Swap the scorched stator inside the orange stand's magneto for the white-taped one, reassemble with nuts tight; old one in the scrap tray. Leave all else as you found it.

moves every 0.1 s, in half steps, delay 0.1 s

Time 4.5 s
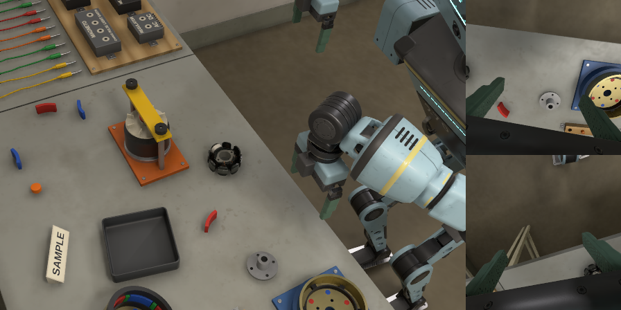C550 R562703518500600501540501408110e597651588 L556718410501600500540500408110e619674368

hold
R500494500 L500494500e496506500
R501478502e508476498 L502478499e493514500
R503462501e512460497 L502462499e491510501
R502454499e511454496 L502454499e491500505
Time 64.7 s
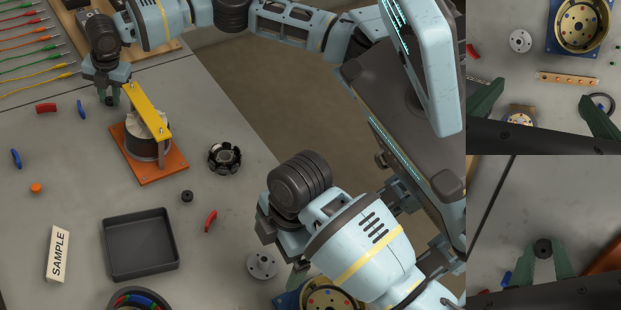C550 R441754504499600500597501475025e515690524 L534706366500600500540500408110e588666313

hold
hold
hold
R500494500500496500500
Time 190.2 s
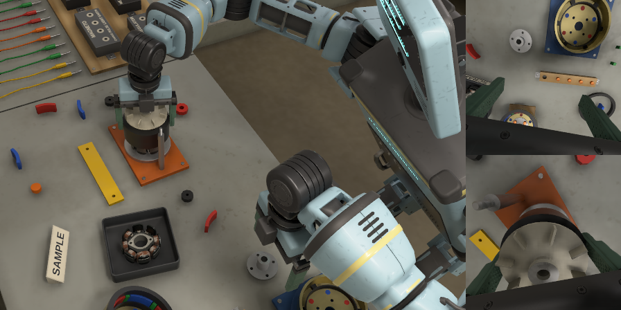C550 R468735467500600500599500516105e516683527 L534706366500600500540500408110e588666313

R502506499
R500504500
R500504500
R502504499
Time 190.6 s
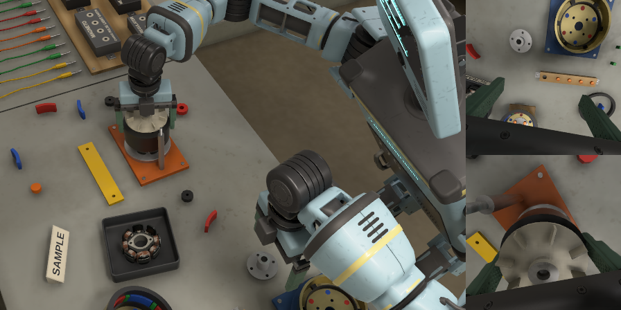C550 R468737467500600500599500516105e516684527 L534706366500600500540500408110e588666313

R502504499
R502504499
R502504499
R500504500
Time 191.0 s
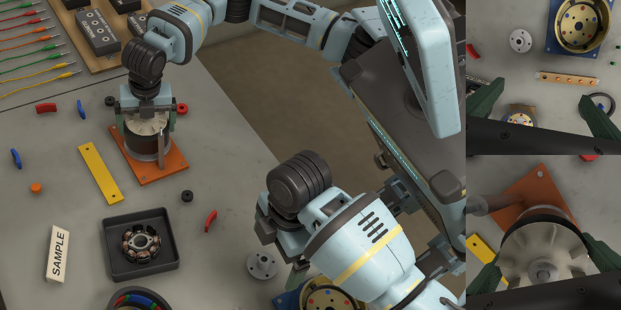C550 R468740467500600500599500516105e516685527 L534706366500600500540500408110e588666313

R500504500
R502504499
R502504499
R502506499
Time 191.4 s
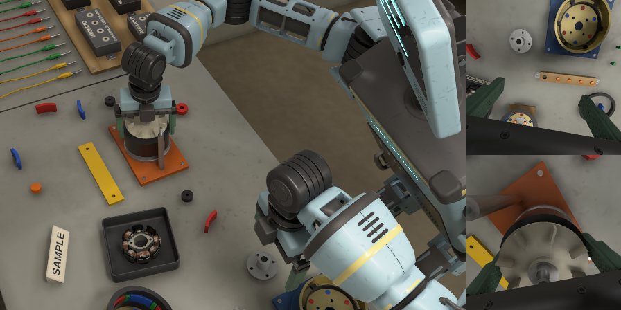C550 R468742467500600500599500516105e516686527 L534706366500600500540500408110e588666313

R503508501
hold
hold
R500494500500500500500
hold
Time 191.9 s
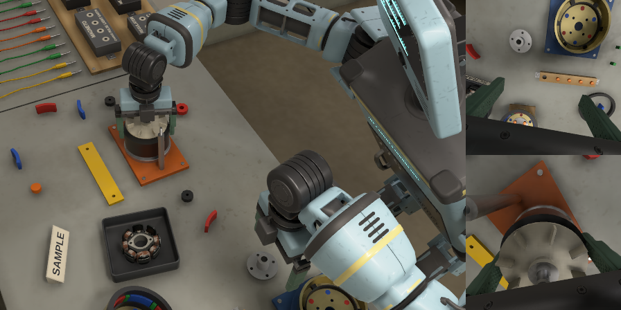C550 R468742467500600500599500516105e516686527 L534706366500600500540500408110e588666313

hold
hold
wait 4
R502498499500500500510
hold
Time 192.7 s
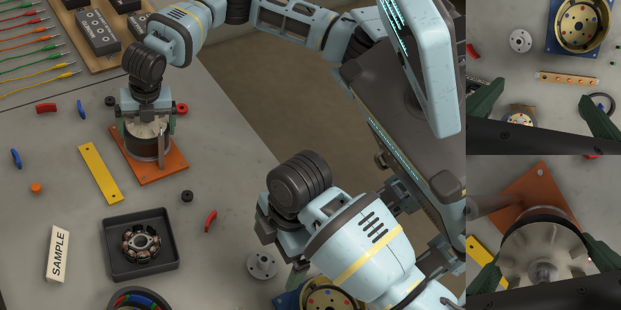C550 R468742467500600500599500516106e516686527 L534706366500600500540500408110e588666313

hold
hold
hold
R501494502
R501480502
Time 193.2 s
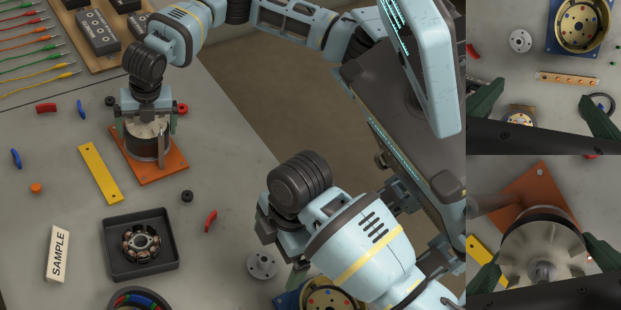C550 R468741467500600500599500516110e516686527 L534706366500600500540500408110e588666313

R500456500
R500436500
R500428500
R502426503502496499500
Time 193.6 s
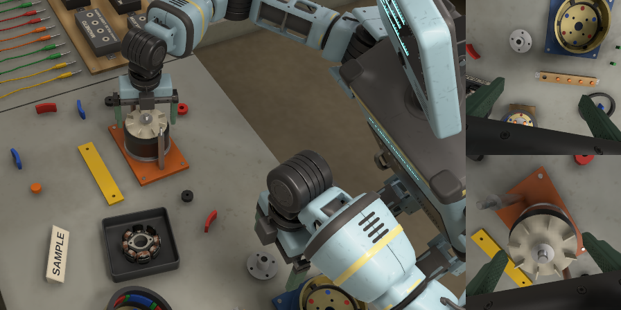C550 R468727467500600500599500516110e516682527 L534706366500600500540500408110e588666313

R511422519502478499500e509468511 Le502500499
R523426542500460500460
R542448575499448498460
R554480596501442497460
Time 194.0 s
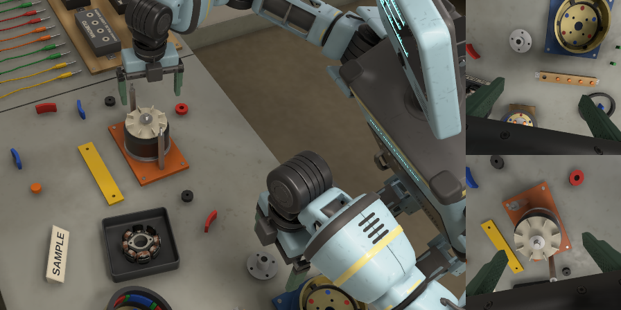C550 R474714476500600500591500542096e521677534 L534706366500600500540500408110e588666313

R556522599500438500460
R552558588500436500467
R541588569502436499500
R530606550501438497500
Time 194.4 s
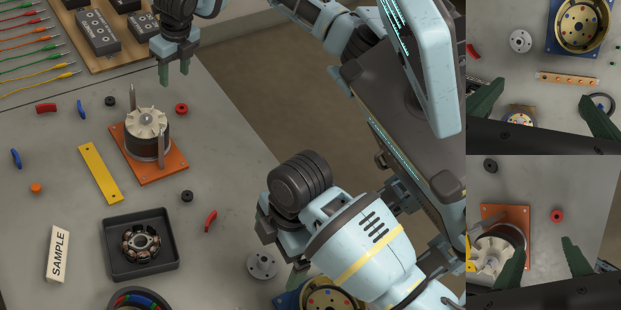C550 R485725495499600500562500579049e535684551 L534705366500600500540500408110e588666313

R518610531501442497500
R509600515500448500500
R504574507500462500500
R504544502500478500500e501502502
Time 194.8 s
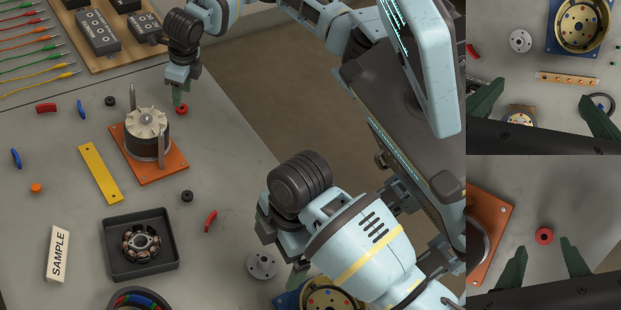C550 R487746500500600500529500596049e540689555 L534706366500600500540500408110e588666313

R500518500500490500500e500498500
Re501498502
hold
hold
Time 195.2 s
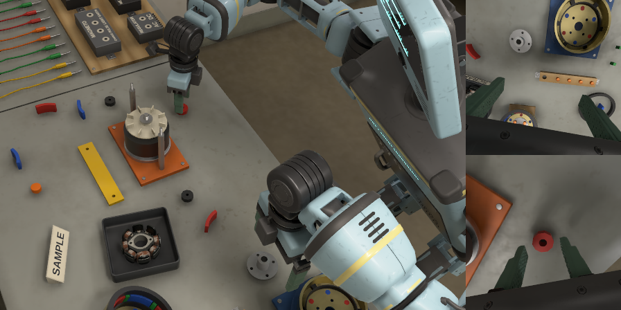C550 R487748500500600500524500597049e540689555 L534706366500600500540500408110e588666313

R500508500
R498516501
R498522501
R500524500
